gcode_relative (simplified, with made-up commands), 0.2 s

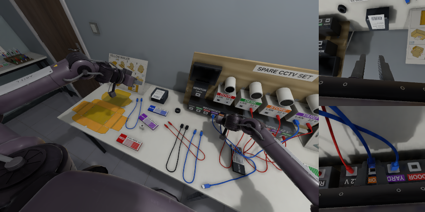R 679 -171 70, 64 -1 -76, 1 100 0, 14. L 553 353 313, 76 -21 -62, 26 97 0, 25. Base. Head 24 46. Camera 129 34 658, 63 28 -72, 41 -91 0

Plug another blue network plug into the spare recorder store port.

T1 G91 G1 X1.4 Y-0.3 Z0.2 A0.1 B-0.2 C0.0 S0.0
